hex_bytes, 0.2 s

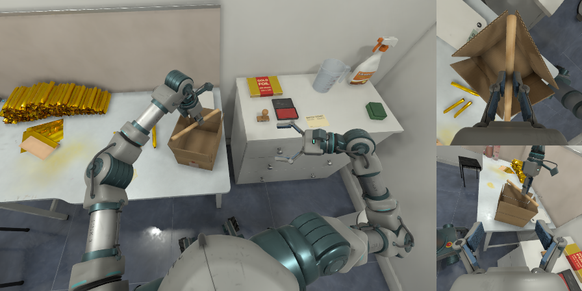R 189 519 307, -90 36 24, 10 -35 93, 96. L -80 601 462, 17 98 14, 64 0 -77, 15. Base. Camera 827, 0 87 49, 100 0 0

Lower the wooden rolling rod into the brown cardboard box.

8008008008008008000007E27F48D58018277F9FFF800800800
